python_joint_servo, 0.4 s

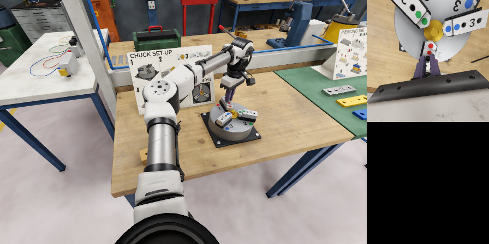R joints 2 97 87 64 -95 -96 85, 769 -362 124, -1 0 -100, -47 88 0, 12. Torso joints 635. Base. Head -14 46. Camera 248 -20 577, 68 -17 -72, -24 -97 0
arm.servo_j([0.032, 1.686, 1.513, 1.124, -1.657, -1.672, 1.488])
arm.gripper.move(0.012)
torso.move(0.635)
base.move(0.000, 0.000, 0.000)
head.move(-0.243, 0.802)

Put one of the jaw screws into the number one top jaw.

arm.servo_j([0.031, 1.667, 1.487, 1.134, -1.622, -1.686, 2.444])
arm.gripper.move(0.000)
